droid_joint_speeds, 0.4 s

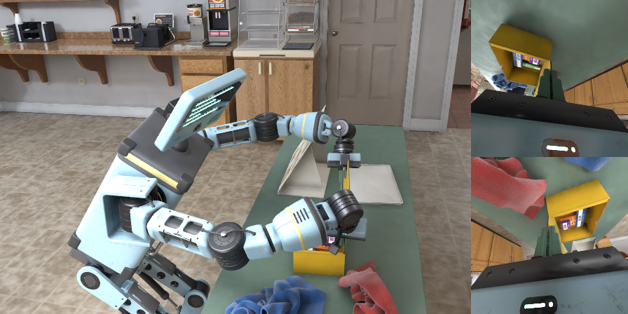R joints 121 30 -65 53 -78 92 -58, 681 -206 164, 4 53 -85, -99 11 2, 2. L joints 133 22 -94 48 -56 81 -62, 689 136 161, 2 -52 -85, 100 6 -2, 2. Torso joints 303. Base. Camera 608 -1392 952, -18 90 -40, 98 17 -5

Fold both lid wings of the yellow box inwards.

[-0.07, 0.46, -0.14, 1.12, -0.30, -0.55, 1.60, 0.97, 0.34, 0.41, -0.43, 1.18, -0.33, -0.84, 1.66, 0.97, -0.002, 0.000, 0.000, 0.000]
